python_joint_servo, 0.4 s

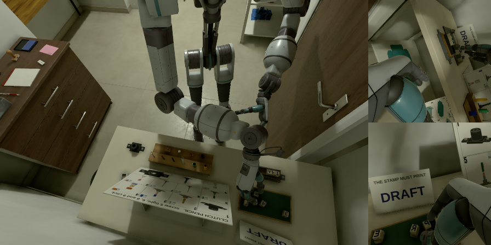R joints 27 6 -46 100 -25 -83 110, 663 75 57, 46 36 -81, 61 -80 0, 13, tips 22 35 153, 23 81 155, 9 55 93. L joints -31 35 -15 122 38 -7 85, 327 121 14, 36 -92 -15, -79 -38 47, 119, tips 21 14 152, 30 -130 154, 6 -130 154. Torso joints 557. Base. Camera 725 -146 890, -46 -4 -89, 10 99 -10
right.servo_j([0.479, 0.113, -0.795, 1.750, -0.441, -1.451, 1.913])
right.gripper.move(0.013)
right.move_thumb(0.022, 0.035, 0.153)
right.move_index(0.023, 0.081, 0.155)
right.move_middle(0.009, 0.055, 0.093)
left.servo_j([-0.534, 0.616, -0.261, 2.132, 0.667, -0.128, 1.485])
left.gripper.move(0.119)
left.move_thumb(0.021, 0.014, 0.152)
left.move_index(0.030, -0.130, 0.154)
left.move_middle(0.006, -0.130, 0.154)
torso.move(0.557)
base.move(0.000, 0.000, 0.000)

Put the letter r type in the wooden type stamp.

right.servo_j([0.482, 0.111, -0.794, 1.740, -0.442, -1.443, 1.913])
right.move_thumb(0.022, 0.034, 0.153)
right.move_middle(0.009, 0.054, 0.092)
left.move_thumb(0.021, 0.013, 0.152)
